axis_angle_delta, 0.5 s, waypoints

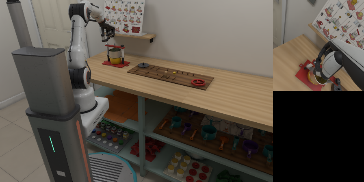R 796 145 1049, 3 -1 -100, 100 -9 3, 10, tips 24 44 154, 25 86 156, 9 64 89, -14 61 79, -31 60 72. Base. Camera -795 -583 1495, 84 25 -48, 27 -96 -3

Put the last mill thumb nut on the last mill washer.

position: 0.1 0.0 0.0; rotation: 0.86 -0.48 -0.16 0.5; gripper: 0.0; thumb: 0.1 0.4 -0.1; index: 0.1 -0.5 -0.2; middle: 0.0 0.0 0.0; ring: 0.0 0.0 0.0; little: 0.1 0.0 0.0
base: 0.0 -0.1 0.0
